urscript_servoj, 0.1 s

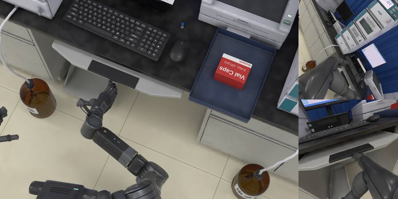R joints 22 16 -32 88 -31 -67 132, 589 -222 -21, 73 19 -66, 25 -97 0, 96, tips 15 -35 107, 22 128 108, 4 129 109, -12 130 106, -29 122 88. L joints 43 43 -14 138 62 -65 114, 421 82 403, 12 -99 -11, -96 -14 24, 96, tips 15 12 123, 21 -106 124, 4 -106 125, -13 -107 122, -28 -104 102. Torso joints 237. Camera -182 -157 1925, 32 -13 -94, -37 -93 0
servoj([0.3825, 0.2853, -0.5537, 1.5412, -0.5334, -1.1778, 2.3046]) # right
rq_move(0) # right
set_thumb([0.015, -0.035, 0.107]) # right
set_index([0.022, 0.128, 0.108]) # right
set_middle([0.004, 0.129, 0.109]) # right
set_ring([-0.012, 0.130, 0.106]) # right
set_little([-0.029, 0.122, 0.088]) # right
servoj([0.7564, 0.7435, -0.2419, 2.4136, 1.0887, -1.1331, 1.9943]) # left
rq_move(0) # left
set_thumb([0.015, 0.012, 0.123]) # left
set_index([0.021, -0.106, 0.124]) # left
set_middle([0.004, -0.106, 0.125]) # left
set_ring([-0.013, -0.107, 0.122]) # left
set_little([-0.028, -0.104, 0.102]) # left
set_torso([0.237])

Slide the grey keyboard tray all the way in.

servoj([0.3873, 0.2882, -0.5511, 1.5345, -0.5282, -1.1708, 2.3006]) # right
set_thumb([0.015, -0.036, 0.107]) # right
set_index([0.024, 0.131, 0.106]) # right
set_middle([0.004, 0.130, 0.109]) # right
set_ring([-0.012, 0.130, 0.105]) # right
set_little([-0.030, 0.124, 0.084]) # right
